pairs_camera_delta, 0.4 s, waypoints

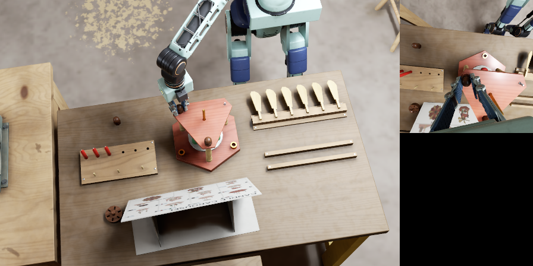R -69 -84 1773, 5 43 90, 87 -46 18, 23. Base. Camera 1747, -4 -43 -90

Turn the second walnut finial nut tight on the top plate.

position x=-1 y=-1 z=+3 rotation rx=+2.3 ry=+19.9 rz=+43.0 grip=-23 | base forward=+0 left=+0 turn_left=+0.0
